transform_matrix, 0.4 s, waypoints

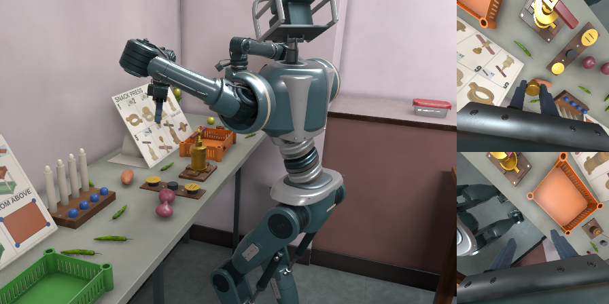R 321 -103 244, 0 0 -100, 98 -18 0, 70. L 421 221 219, 10 9 -99, -71 71 -1, 26. Base. Camera -665 1158 642, 59 -72 -36, -77 -64 3
right matrix: 0.183 0.983 -0.001 0.321 0.983 -0.183 -0.001 -0.103 -0.002 -0.001 -1.000 0.244; gripper: 0.070
left matrix: -0.701 -0.706 0.101 0.421 -0.701 0.708 0.086 0.221 -0.132 -0.011 -0.991 0.219; gripper: 0.026
base: 0.000 0.000 0.000

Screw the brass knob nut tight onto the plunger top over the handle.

right matrix: 0.183 0.983 0.000 0.321 0.983 -0.183 -0.001 -0.103 -0.001 0.000 -1.000 0.244
left matrix: -0.405 -0.913 0.050 0.345 -0.906 0.408 0.116 0.141 -0.126 0.002 -0.992 0.251; gripper: 0.016
